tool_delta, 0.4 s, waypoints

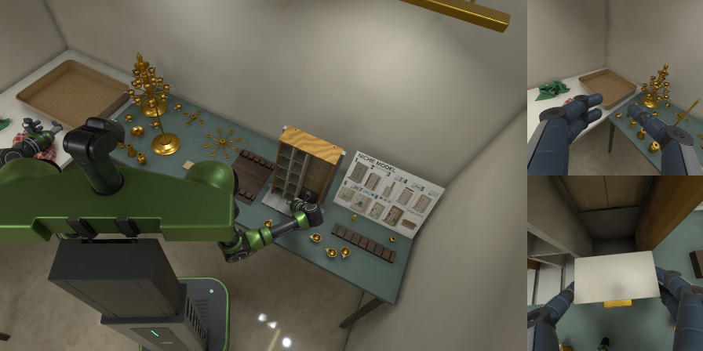R 270 1387 750, 23 87 44, 88 0 -47, 94, tips 0 -55 145, 12 56 146, -12 56 147. L -757 979 855, -28 35 90, 96 1 29, 34, tips 0 26 145, 12 -25 147, -12 -25 146. Base. Camera 2276, 5 83 56, 100 -6 0

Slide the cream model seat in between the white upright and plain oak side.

R508499508499500501485t500527499i500476500m500476500 L500500500500500500499t500500500i500500500m500500500 B500500500
